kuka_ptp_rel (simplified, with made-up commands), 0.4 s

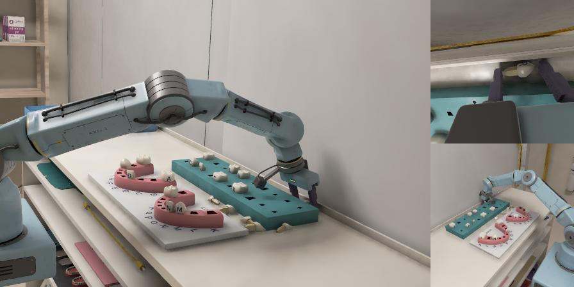R joints 29 65 38 56 -52 57 -16, 787 -157 20, 35 4 -94, 9 -100 -1, 56. Torso joints 495. Base. Camera -87 -1200 471, 50 84 -23, 87 -50 6

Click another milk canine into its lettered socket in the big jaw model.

PTP_REL {A1 -0.14, A2 0.45, A3 -0.10, A4 -0.44, A5 0.00, A6 -0.07, A7 -0.13}
